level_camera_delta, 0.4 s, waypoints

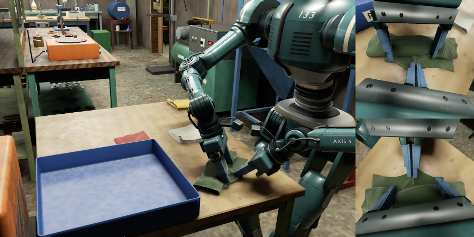R 157 497 842, 40 91 -10, -24 1 -97, 100. L 193 499 830, -61 70 38, 53 1 85, 3. Base. Camera 518, 1 37 93, 100 -2 0

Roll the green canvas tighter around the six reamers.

R499501500500500501499 L505501498500500499502 B500500500
